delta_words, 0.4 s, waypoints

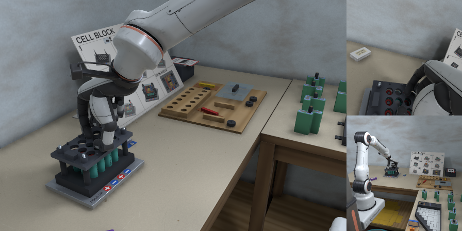R -177 381 633, -12 99 -10, -58 1 81, 15, tips 24 41 155, 25 92 156, 9 64 89, -15 60 80, -31 59 72. Base. Camera 469, 0 44 90, 100 0 0

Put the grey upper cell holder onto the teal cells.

R down 10 tipaway 0 close 15t501508497i501491496m500500500r500500500l501500500 B500500500
